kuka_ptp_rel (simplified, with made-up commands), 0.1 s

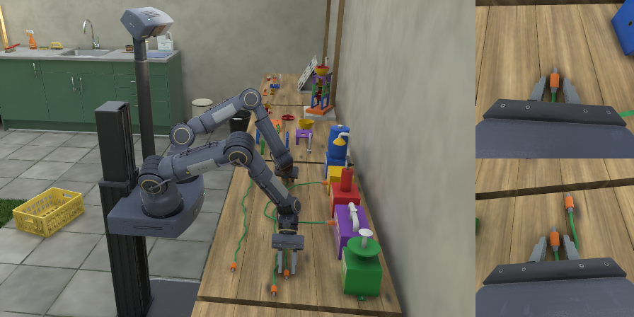R joints 0 65 -1 82 106 -66 143, 540 -318 19, 1 -68 -74, -100 -1 0, 34. L joints 9 59 -1 89 92 -56 139, 538 396 19, 12 66 -74, 98 -18 0, 34. Torso joints 528. Base. Camera 516 -1505 944, -11 91 -40, 99 12 0

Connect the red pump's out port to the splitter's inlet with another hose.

R: PTP_REL {A1 -0.02, A2 -0.02, A3 0.00, A4 0.07, A5 -0.01, A6 0.00, A7 0.06}
R: GRIP(0.0)
L: GRIP(0.3)
